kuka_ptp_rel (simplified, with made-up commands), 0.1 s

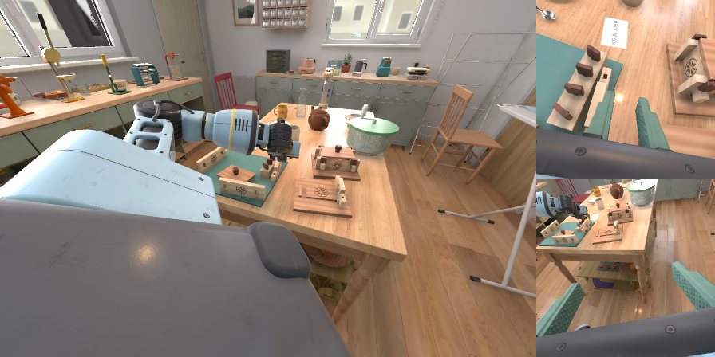R joints 75 65 -1 139 -69 66 0, 378 -185 355, 38 84 -40, 92 -40 3, 110. L joints 81 96 -60 109 -139 67 85, 469 664 118, 43 60 -68, 82 -58 0, 27. Torso joints 325. Base. Head 69 37. Camera 171 81 490, 28 75 -60, 94 -35 0

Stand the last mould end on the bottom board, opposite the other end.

R: PTP_REL {A1 0.34, A2 -0.01, A3 -0.19, A4 -0.10, A5 0.04, A6 0.05, A7 0.06}
L: PTP_REL {A1 3.12, A2 0.63, A3 -3.68, A4 -0.55, A5 -0.05, A6 -1.36, A7 -0.61}
SET_torso({t1 -0.8})
